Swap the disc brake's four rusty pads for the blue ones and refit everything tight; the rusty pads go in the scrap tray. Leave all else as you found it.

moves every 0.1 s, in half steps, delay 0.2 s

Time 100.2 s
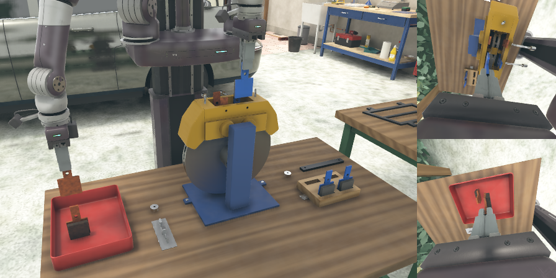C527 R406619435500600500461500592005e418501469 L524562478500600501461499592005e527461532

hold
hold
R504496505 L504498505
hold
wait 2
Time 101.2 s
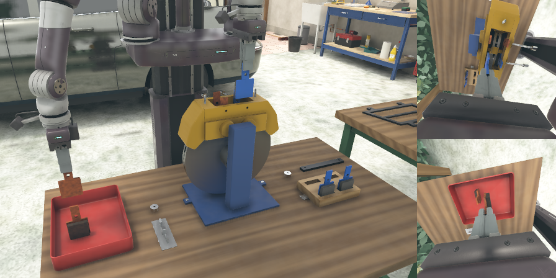C527 R406623435501600500461500592005e417504468 L524563478503600499461502592005e527461532

R501568503 L505518503
R502568501 L513514501
R503560504 L516512500
R501548503 L513512501
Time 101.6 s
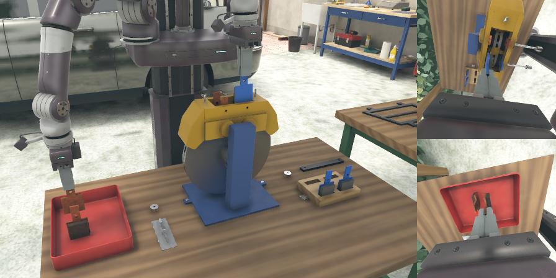C527 R406638435501600500461500592005e416518465 L525567478506600499461503592005e526463530

R501534503 L512514502499500497500
R502520501 L510516503
R502512501 L505520503
R503510502 L503522502
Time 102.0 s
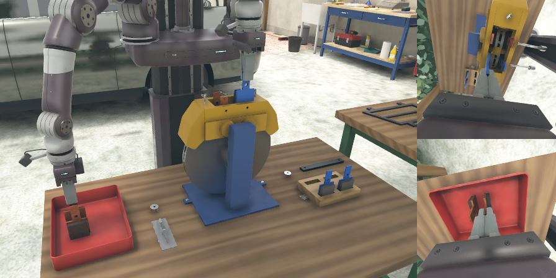C527 R406647435501600500461500592005e416526465 L526571478505600499461503592005e527464528

R501506503 L502524501501500503500
L502528501501500507500
R501500503 L502530501501500507500
L502530501502500505500
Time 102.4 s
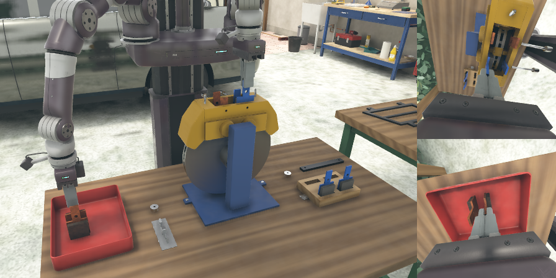C527 R406648435500600500461500592005e416528464 L526576478503600500461501592005e527467525

L501532503
L501530503
L501520503
L500512504
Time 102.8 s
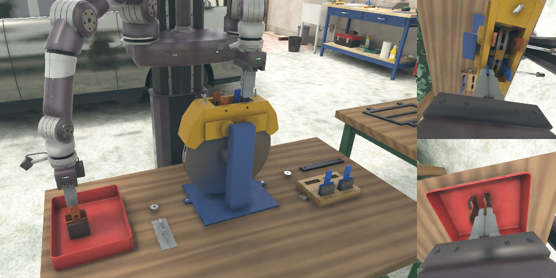C527 R406648435501600500461500592005e416528464 L526584478500600501461500592005e528471521

L501508503499500502500
L501506503
hold
hold
